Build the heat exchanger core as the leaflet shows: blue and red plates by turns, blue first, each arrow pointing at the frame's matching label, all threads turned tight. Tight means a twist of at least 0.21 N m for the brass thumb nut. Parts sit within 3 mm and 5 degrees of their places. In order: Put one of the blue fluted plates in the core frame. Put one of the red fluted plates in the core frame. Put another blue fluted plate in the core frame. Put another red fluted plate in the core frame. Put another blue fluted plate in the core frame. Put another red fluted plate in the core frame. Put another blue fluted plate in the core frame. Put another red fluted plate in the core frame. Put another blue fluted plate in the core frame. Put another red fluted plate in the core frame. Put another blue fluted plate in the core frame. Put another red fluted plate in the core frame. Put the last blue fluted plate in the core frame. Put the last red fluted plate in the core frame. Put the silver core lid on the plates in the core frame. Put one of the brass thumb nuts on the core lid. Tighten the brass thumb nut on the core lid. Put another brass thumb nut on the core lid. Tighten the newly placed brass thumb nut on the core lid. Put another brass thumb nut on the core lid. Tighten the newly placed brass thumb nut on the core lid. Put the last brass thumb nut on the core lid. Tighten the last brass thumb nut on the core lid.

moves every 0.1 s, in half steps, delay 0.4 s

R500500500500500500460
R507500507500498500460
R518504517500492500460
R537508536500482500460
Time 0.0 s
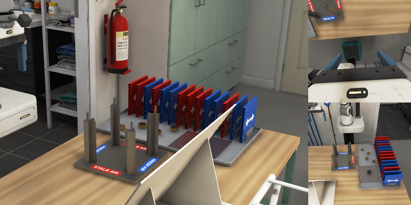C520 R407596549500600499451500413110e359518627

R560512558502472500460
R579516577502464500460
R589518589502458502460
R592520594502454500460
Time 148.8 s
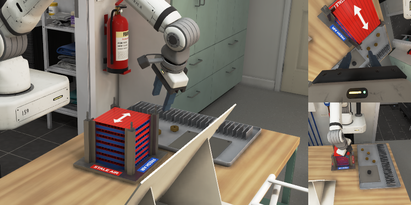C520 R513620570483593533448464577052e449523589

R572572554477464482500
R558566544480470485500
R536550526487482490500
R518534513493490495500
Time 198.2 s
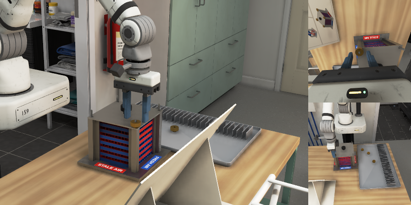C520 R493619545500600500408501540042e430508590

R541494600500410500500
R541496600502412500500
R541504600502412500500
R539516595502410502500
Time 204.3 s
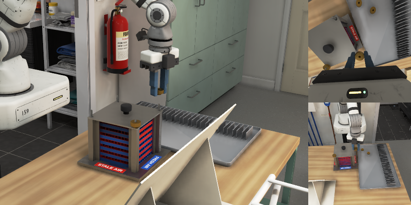C520 R505616578500600500566500575027e433505605

hold
hold
R502504498
R505506497
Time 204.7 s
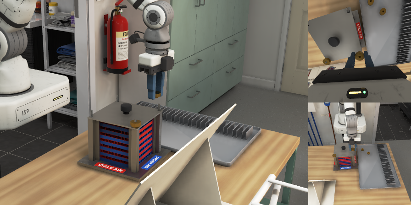C520 R504617576500600500559500580027e433505604

R507508495
R507506495
R505508495
R505508495
R505508497
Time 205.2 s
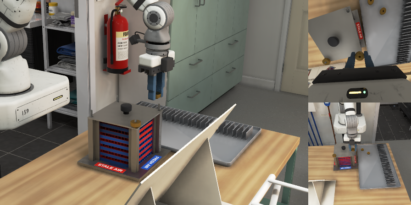C520 R505618575500600500559500580027e434506603

R505506497
R502508498
R502508498
R500510500
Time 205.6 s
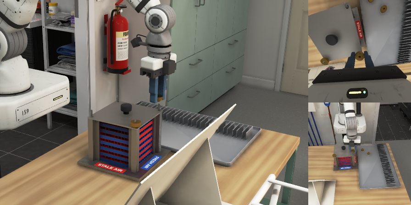C520 R506620574500600500560500580027e436507602

R500510500
R498510500
R500510500
R500510500
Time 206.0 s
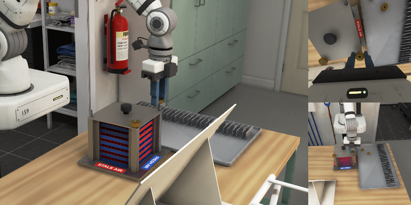C520 R507622574500600500560500580027e437508602

R500508502
R500508502
R500508500
hold
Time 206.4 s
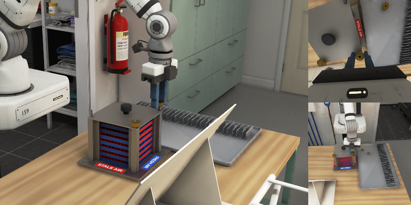C520 R507624574500600500560500580027e438509602

hold
R500500500
hold
hold
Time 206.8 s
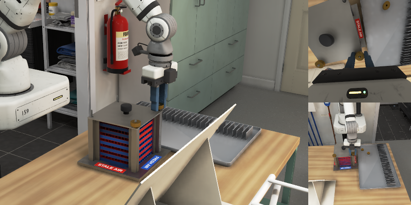C520 R507625574500600500559500580027e439510601

hold
R500500502500546500504
R500502502500592500500
R500502502500616500500
R500502502500616500500
R500502502500616500500
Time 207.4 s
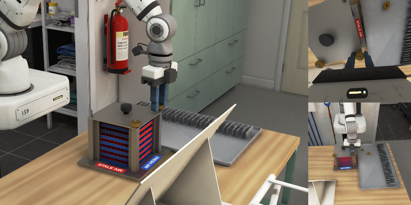C520 R507625574500600500575500566027e439510601

R500502502500618500500
R500502502500618500500
R498502502500618500500
R498502502500618500500
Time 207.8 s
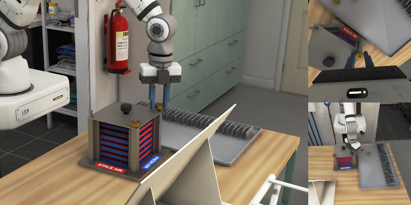C520 R507625574500600500600500500027e439510601

R498502502500618502500
R498502502500616502500
R498502502500616500500
R498502502500618500500
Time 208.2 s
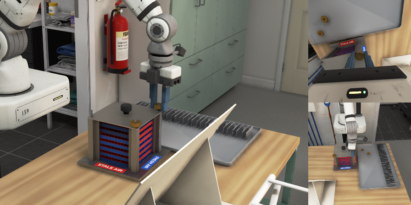C520 R507626574501600500566499425027e439510601

R498502502500618500500
R498502502500618500500
R498502502500616500500
R497502504500616500500
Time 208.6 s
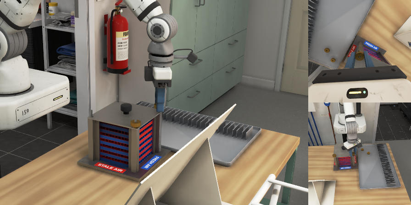C520 R507626574500600500489500401027e439510601

R497502504500618500500
R497502504500618502500
R497502504500618502500
R499502504500616500500
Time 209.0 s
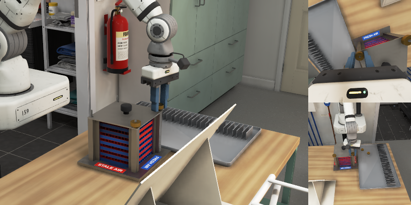C520 R507626573501600500419500441027e439510601

R499502504500616500500
R499502504500618500500
R499502504500618500500
R499502504500618500500
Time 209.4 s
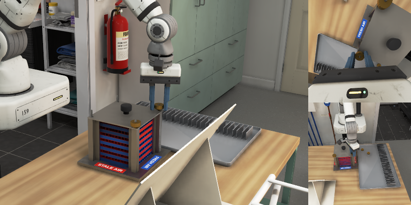C520 R507626573500600499402500521027e439510601

R500502502500608500510
R500502502500566500508
R500500502500514500500
R500498500500458500500
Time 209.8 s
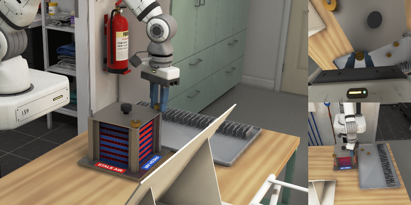C520 R507626574500600500459500591027e439510601

R500498500500416500500
R500500500500392500500
R500500500502384500500
R500500500502384500500
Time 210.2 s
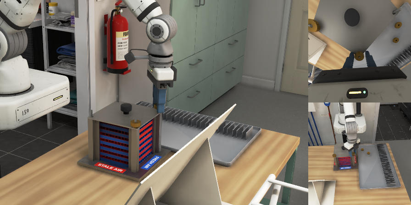C520 R507626574500600500466500594035e439510601

R500500500502384500500
R500500500500382500500
R500500500500382498500
R500500502502384500500
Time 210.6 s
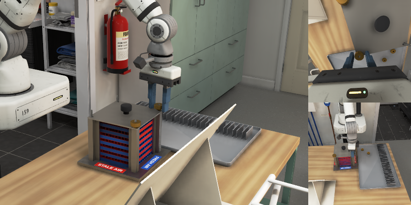C520 R507626574500600500409500541035e439510601

R500498500502384500500
R502498500500382500500
R500500500500382500500
R498500502500382500500
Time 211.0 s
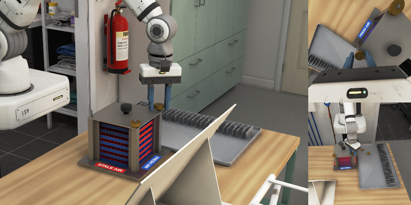C520 R507626574500600500413500451035e439510601

R500500500502384500500
R500500500502384500500
R500500500500384500500
R498500502500382500500
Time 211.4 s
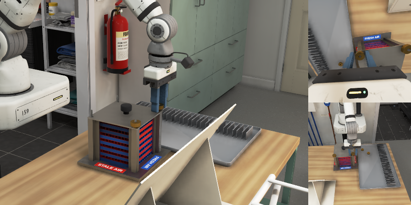C520 R507626574500600500469500405035e439510601

R498498500500382500500
R500498500502382500500
R500500500502384498500
R500500500500384498500
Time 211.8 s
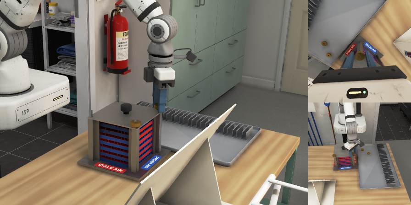C520 R507626574500600500549500413035e439510601

R498498500500384500500
R500498500500382500500
R500500500500382500500
R500500500500382500500
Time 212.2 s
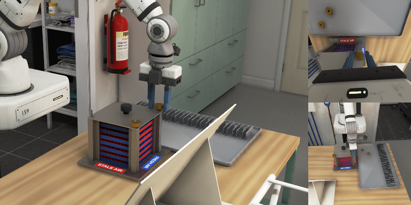C520 R507626574500600500598500478035e439510601

R500498500502390500500
R500500500502430500500
hold
R500500500500496500500
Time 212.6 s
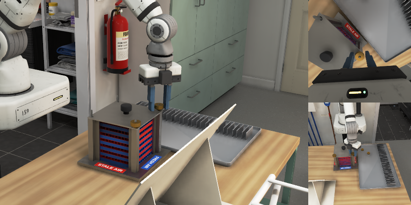C520 R507626574500600500581500558035e439510601

hold
hold
R500500500500504500487
R498500500500516500500
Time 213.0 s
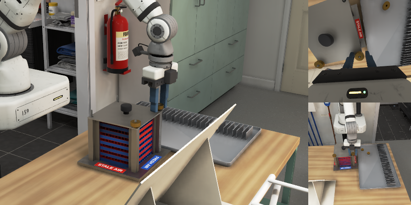C520 R507626574500600500559500581035e439510601

R498500500500552500500
R500500500498592500500
R500500500498612500500
R500500500500616500500
R500500500500618500495
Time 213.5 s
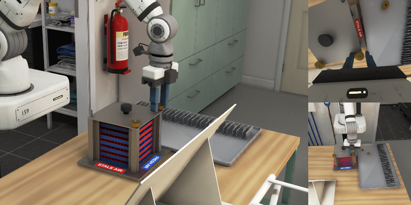C520 R507626574500600500566500575027e439510601

R500500500498618500500
R498500500498616500500
R498500500500616500500
R498498500500618500500
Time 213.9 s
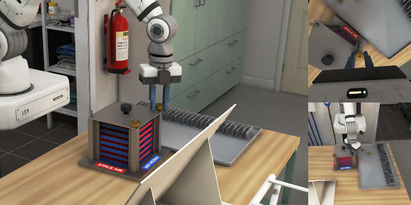C520 R507626574500600500600500496026e439510601

R498498502500618502500
R498498502500618502500
R498498502500618500500
R498498502500618500500
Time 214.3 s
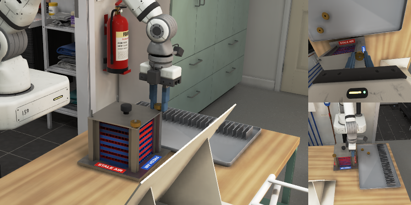C520 R507626574500600500572500430026e439510601

R498498502500616500500
R498498502500616500500
R498498502500618502500
R497498504500618502500
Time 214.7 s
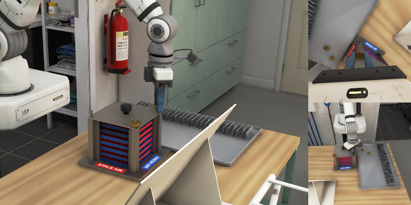C520 R507626574500600500496500400025e439510601

R497498504500618500500
R497498504500616500500
R497498504500616502500
R499498504500618502500
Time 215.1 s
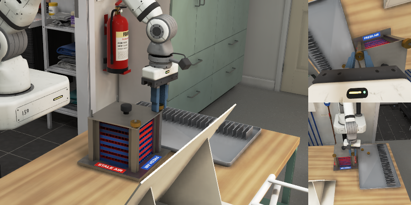C520 R507626574500600500423500436025e439510601

R499498504500618500500
R499498504500618500500
R499498504500616500500
R499500504500616500500
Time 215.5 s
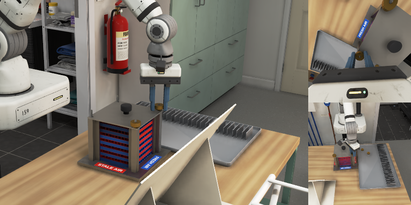C520 R507626574500600500403500524025e439510601

R500500502500610500510
R500498502500568500500
R500498502500514500500
R500498502500452500500
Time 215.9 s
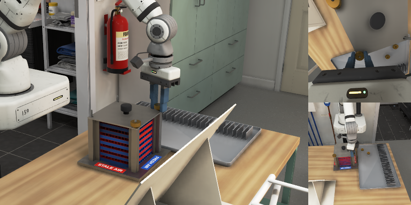C520 R507626574500600500444500583025e439510601

R500500502500408500500
R500500500500388500500
R500500500500384500500
R500500500500382500500
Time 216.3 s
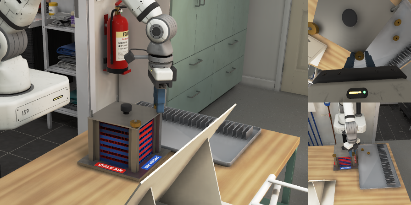C520 R507626574500600500475500597035e439510601

R500500500500382500500
R500500500502382500500
R500498500502384500500
R500498500500384500500
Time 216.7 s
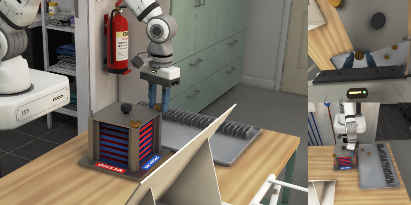C520 R507626574500600500414500551035e439510601

R500500500500382500500
R500500500502382500500
R500500500502384500500
R498500500500384500500
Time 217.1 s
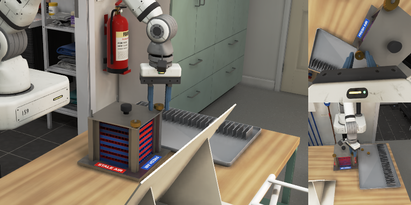C520 R507626574500600500405500470035e439510601

R498500500500382500500
R500498500500382500500
R500500500502384500500
R500500500502384500500
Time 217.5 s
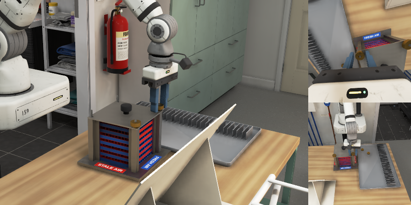C520 R507626574500600500458500409035e439510601

R500500500500382500500
R500500500500382498500
R500500502500382498500
R500498500500384500500
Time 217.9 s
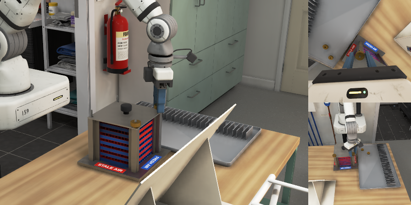C520 R507626574500600500540500408035e439510601

R500498500500384500500
R500500500502384500500
R498500500502382500500
R500500500500382500500
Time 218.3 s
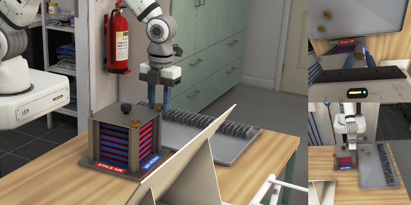C520 R507626574500600500595500469035e439510601

R500500500500390500500
R500500500500430500500
R500498500500472500500
hold
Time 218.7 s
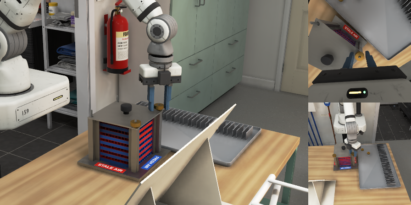C520 R507626574500600500587500549035e439510601

hold
R498500500500504500486
R498500500500516500500
R500500500500554500500
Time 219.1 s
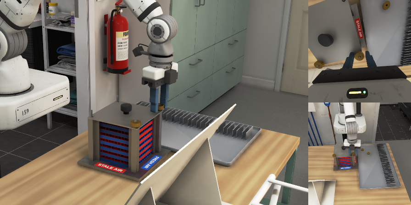C520 R507626574500600500559501581035e439510601

R500500500500592500500
R502500500500612500500
R500500500498616500500
R500500500498618500495
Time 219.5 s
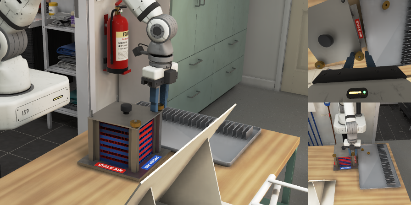C520 R507626574500600500566501575027e439510601

R500500500500618500500
R498500500500618500500
R498500500498616500500
R498500500498616502500
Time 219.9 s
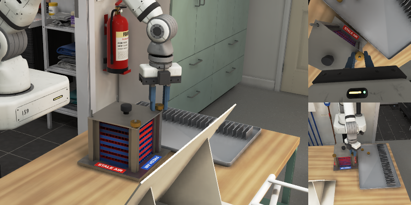C520 R507626574500600500600500507026e439510601

R498500500500618500500
R498500500500618500500
R496500501500618500500
R498500502500616502500
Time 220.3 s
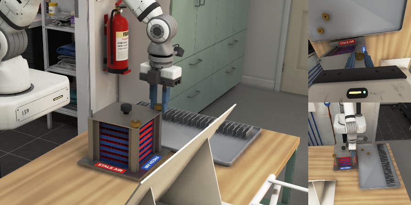C520 R507626574500600500572500430026e439510601

R498500502500616502500
R498500502500618500500
R498500502500618500500
R498500502500616500500
